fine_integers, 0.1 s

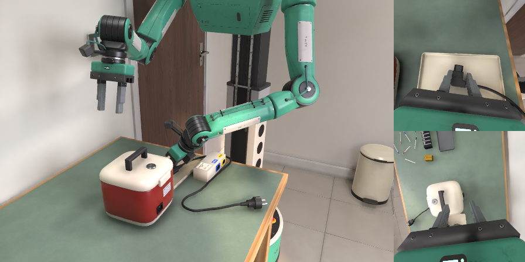R 731 13 1088, 26 6 -96, 23 -97 0, 50. L 505 31 809, 1 -57 -82, -100 -1 0, 34. Camera 1273 703 1382, -74 -54 -39, -59 81 1
73073,1308,108762,-30594,-3501,-4132,4978,50546,3114,80900,18863,-18616,5916,3408

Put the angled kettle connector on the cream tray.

73120,1294,108751,-30602,-3499,-4112,4978,50496,3170,80748,18898,-18655,5897,2441
